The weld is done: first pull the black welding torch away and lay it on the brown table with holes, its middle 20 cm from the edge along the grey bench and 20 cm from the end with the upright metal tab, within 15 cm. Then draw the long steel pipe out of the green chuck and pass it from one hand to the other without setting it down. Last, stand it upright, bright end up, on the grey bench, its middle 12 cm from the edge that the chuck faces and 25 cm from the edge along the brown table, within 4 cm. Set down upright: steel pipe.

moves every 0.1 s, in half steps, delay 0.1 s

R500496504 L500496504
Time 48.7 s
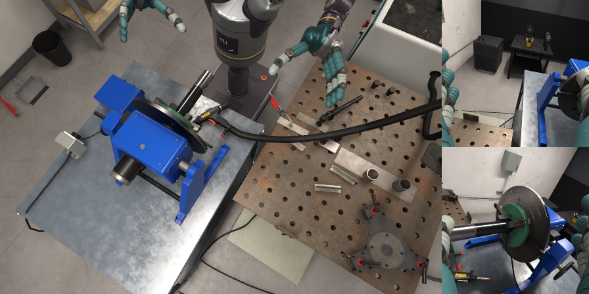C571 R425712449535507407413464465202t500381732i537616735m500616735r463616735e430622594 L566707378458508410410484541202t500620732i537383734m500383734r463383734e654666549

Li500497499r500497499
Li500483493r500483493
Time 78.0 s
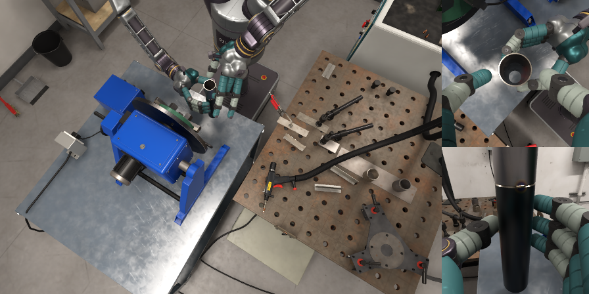C571 R477800413574501433433500426048t500461732i537537735m500537735r463537735e372708522 L481762413447584489478499598078t500555731i537336707m500449734r463336706e611638478

R501494503 L492512502t500496500m500504500
L497504505t500496500
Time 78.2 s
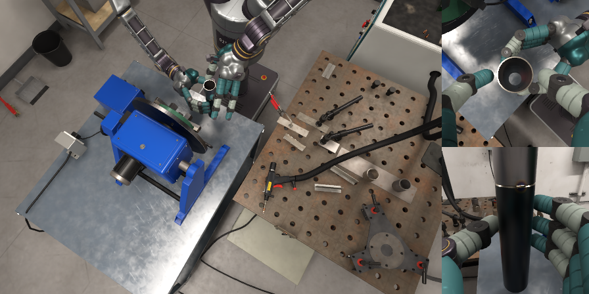C571 R477800413574501433433500426048t500461732i537537735m500537735r463537735e372708522 L480765412447584489478499598072t500552732i537336707m500452734r463336706e609639474

L500498504i500501501m500506499r500501501
Lt500499500i500499500m500501500r500499500
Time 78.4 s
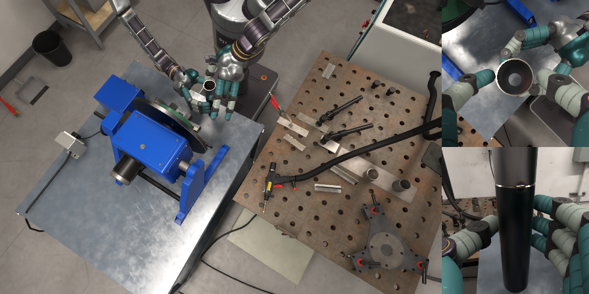C571 R477800413574501433433500426048t500461732i537537735m500537735r463537735e372708522 L479766412447584489478499597068t500550732i537336707m500454734r463336706e608638474

Lt500498500i500501500m500503500r500500501
Lt500491498i500504504m500513497r500507506
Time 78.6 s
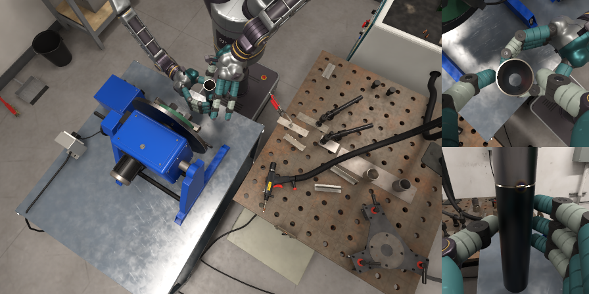C571 R477800413574501433433500426048t500461732i537537735m500537735r463537735e372708522 L479766412447584488477499597064t500549732i537336707m500457734r463336706e608638474

Lt500497500i500499499m500503500r500501501
Lt500496501i500495495m500498501
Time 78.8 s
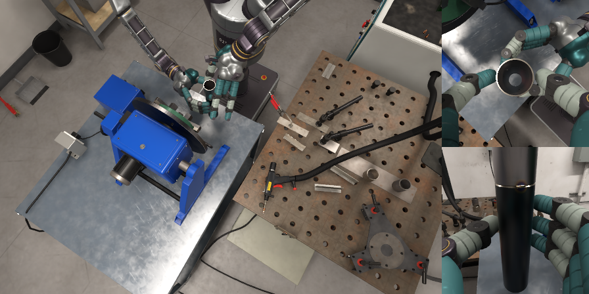C571 R477800413574501433433500426048t500461732i537537735m500537735r463537735e372708522 L479766412447584488477500597059t500547731i537341711m500460734r463339709e608638474

Lt500497501
hold
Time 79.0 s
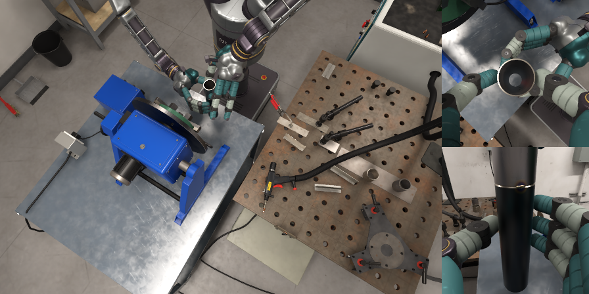C571 R477800413574500433433500426048t500461732i537537735m500537734r463537735e372708522 L479766412447584488477500597056t500544731i537340710m500460734r463339710e608638474

Lt500495500
Lt500495500
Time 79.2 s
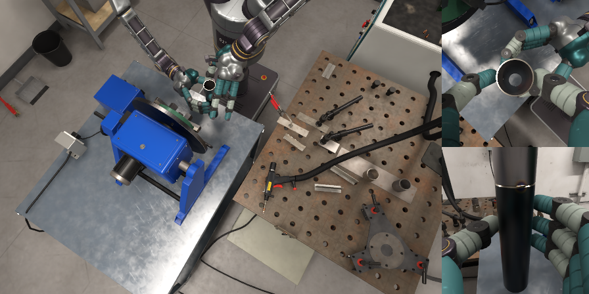C571 R477800413574501433433500426048t500461732i537537735m500537735r463537735e372708522 L479766412447584488477500597055t500541732i537342712m500459734r463336707e608638474

Lt500498499m500504499
Lt500490497i500498498m500518495r500504503
Lt500482494i500503502m500530491r500509507
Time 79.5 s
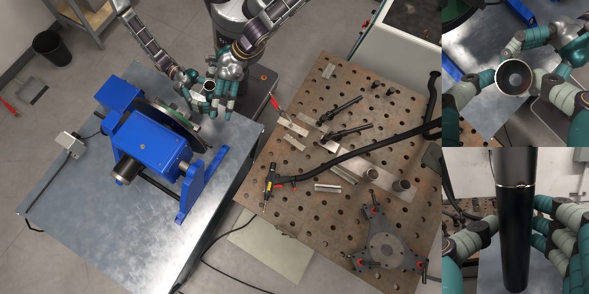C571 R477800413574501433433500426048t500461732i537537735m500537735r463537735e372708522 L479766412447584488477500597052t500540732i537342712m500459734r463336707e608638474

Lt500477492i500507506m500534488r500510508
Li500508506r500510508
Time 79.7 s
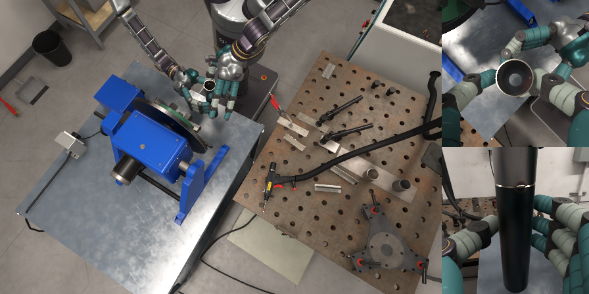C571 R477800413574501433433500426048t500461732i537537735m500537735r463537735e372708522 L479766412447584488477500597049t500539731i537347717m500462734r463343712e608638474

Lt500477493i500506504m500534489r500510507
Li500506504r500511507
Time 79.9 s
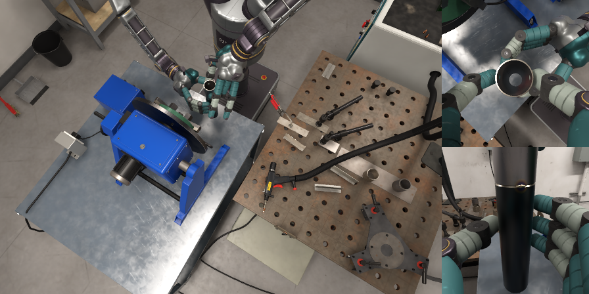C571 R477800413574501433433500426048t500461732i537537735m500537735r463537735e372708522 L479766412447584488477500597049t500538731i537352720m500462734r463349717e608638474

Li500507504r500511507
Li500508505m500534488r500511507
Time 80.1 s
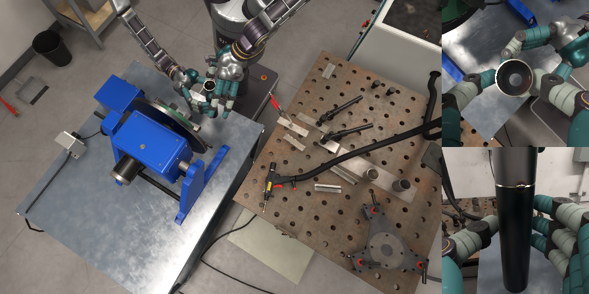C571 R477800413574501433433500426048t500461732i537537735m500537735r463537735e372708522 L479766412447584488477500597048t500538731i537356722m500462734r463356722e608638474

Rt500520494i500489497m500490497r500489497 Li500507504r500511506
Rt500508498i500496499m500496499r500495499 Li500507504r500511506
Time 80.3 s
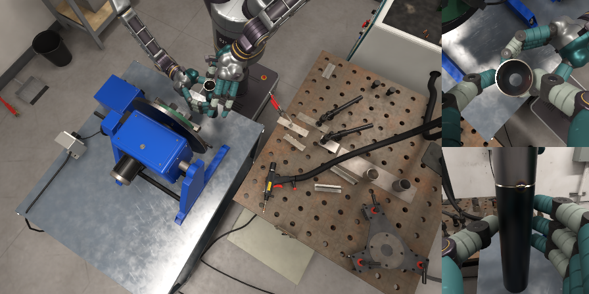C571 R477800413574501433433500426048t500461732i537537735m500537735r463537735e372708522 L479766412447584488477500597048t500538731i537361726m500462734r463363726e608638474

Rt500499500i500501500m500501500r500501500 Lr500509504
Rt500499500i500501500m500501500r500501500 Li500505502r500508504
